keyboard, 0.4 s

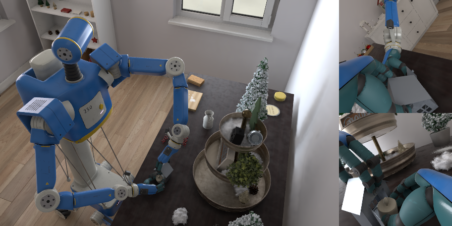R -56 1322 832, 45 43 79, 88 -4 -48, 31, tips 15 23 125, 21 71 126, 4 67 125. L -30 1269 873, -6 99 -9, 61 11 79, 46, tips 16 -17 124, 20 -77 125, 4 -78 125. Base. Camera 1349, 0 71 71, 100 0 0

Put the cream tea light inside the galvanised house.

R> z13 thumb 0 -7 0 index 0 8 0 middle 0 8 0 L> x15
